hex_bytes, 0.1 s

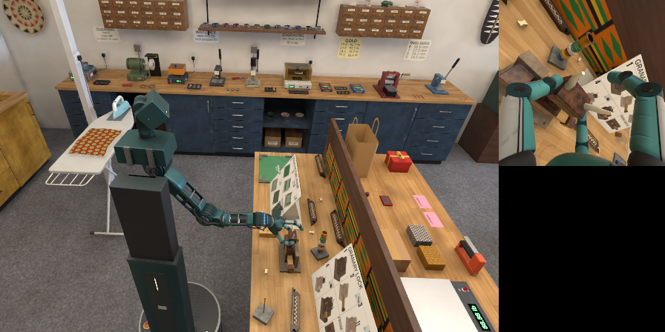R 258 1206 1072, 85 52 -8, 17 -40 -90, 75, tips 0 -43 152, 46 27 152, -36 21 152. Base. Camera 1411, 1 59 81, 100 -3 0

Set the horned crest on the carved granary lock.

7BD7E183480080080096D800800800800800800800800800800800800
